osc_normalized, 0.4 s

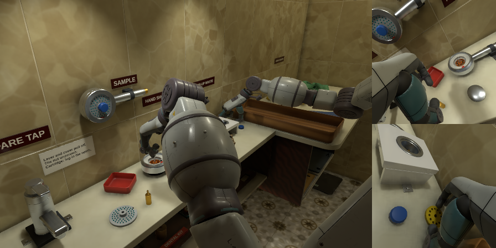R 797 -430 801, 7 -8 -99, 78 63 0, 27, tips 24 26 133, 25 91 135, 9 54 85. L 686 282 953, -1 1 -100, -100 -1 1, 19, tips 24 -30 133, 25 -86 136, 8 -54 93. Camera 226 749 1348, 55 -73 -39, -80 -60 -2

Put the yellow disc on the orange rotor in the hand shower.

[-0.002, 0.002, 0.030, 0.000, 0.000, 0.000, 0.81, 0.000, 0.000, 0.000, 0.000, 0.000, 0.000, 0.000, 0.000, 0.000, 0.000, 0.000, 0.000, 0.000, 0.000, 0.000, 0.68, 0.000, 0.000, 0.000, 0.000, 0.000, 0.000, 0.000, 0.000, 0.000]
